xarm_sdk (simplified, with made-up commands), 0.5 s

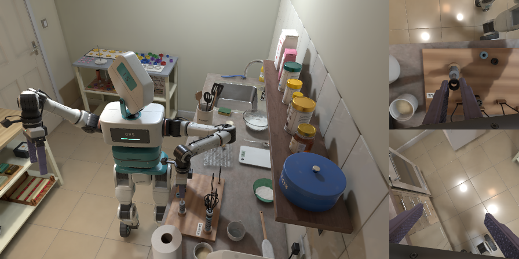R 487 -280 409, 34 0 -94, -66 -71 -25, 128. L 408 296 183, 0 1 -100, -100 4 0, 22. Base. Camera 1213 342 1193, -79 0 -61, -3 100 4
right.set_servo_cartesian([487.1, -280.4, 408.9, -165.3, -13.9, -46.9])
right.set_gripper_position(850)
left.set_servo_cartesian([408.3, 296.2, 182.6, 179.8, 0.3, -92.2])
left.set_gripper_position(147)
base.move(0.0, 0.0, 0.0)

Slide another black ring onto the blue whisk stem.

right.set_servo_cartesian([486.7, -280.1, 409.1, -165.3, -13.9, -46.9])
left.set_servo_cartesian([408.0, 296.0, 142.9, 180.2, 0.0, -92.2])
left.set_gripper_position(122)
base.move(0.0, 0.1, 0.0)
